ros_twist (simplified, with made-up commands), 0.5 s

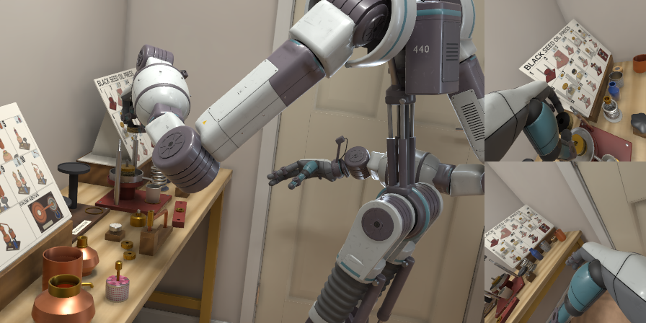R 390 -166 68, 37 83 -42, 87 -46 -16, 119, tips 21 -14 152, 30 130 154, 6 130 154. L 683 214 210, 1 -1 -100, -98 18 -1, 24, tips 25 -27 133, 25 -88 135, 9 -56 78. Base. Camera -663 1419 634, 59 -76 -26, -77 -63 11

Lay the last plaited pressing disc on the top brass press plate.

right_twist: {linear: {x: 0.000, y: 0.000, z: 0.000}, angular: {x: 0.00, y: 0.00, z: 0.00}}
right_gripper: {position: 0.119}
right_thumb: {thumb_x: 0.000, thumb_y: 0.000, thumb_z: 0.000}
right_index: {index_x: 0.000, index_y: 0.000, index_z: 0.000}
right_middle: {middle_x: 0.000, middle_y: 0.000, middle_z: 0.000}
left_twist: {linear: {x: -0.007, y: 0.048, z: -0.127}, angular: {x: 0.00, y: 0.00, z: 0.00}}
left_gripper: {position: 0.009}
left_thumb: {thumb_x: 0.000, thumb_y: 0.000, thumb_z: 0.000}
left_index: {index_x: 0.000, index_y: 0.000, index_z: 0.000}
left_middle: {middle_x: 0.000, middle_y: 0.000, middle_z: 0.000}
cmd_vel: {linear: {x: 0.000, y: 0.000}, angular: {z: 0.000}}
